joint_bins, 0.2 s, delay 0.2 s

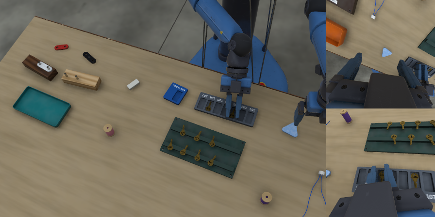R joints -35 -1 92 -34 -54 48, 532 -19 29, 75 -3 -66, -3 -100 0, 20. L joints -1 32 84 0 -115 1, 605 205 159, 0 0 -100, 0 -100 0, 94. Torso joints 706. Camera 1061 -66 1083, -44 -16 -88, -13 99 -11

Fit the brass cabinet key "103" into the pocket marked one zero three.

126 131 141 135 103 124 87 128 128 128 128 128 128 255 128
